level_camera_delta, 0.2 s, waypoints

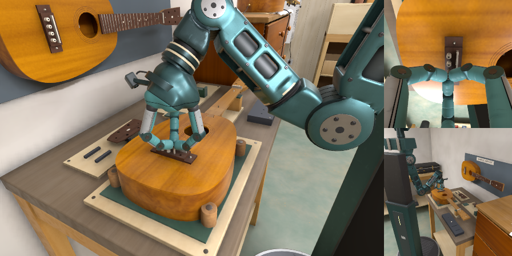R -40 243 351, -4 100 -4, 85 6 53, 3, tips 0 -10 136, 9 5 137, -8 5 137. Base. Camera 343, -1 50 87, 100 2 0

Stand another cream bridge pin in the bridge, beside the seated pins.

R500505500500500500497t500502499i496497497m505497497 B500500500
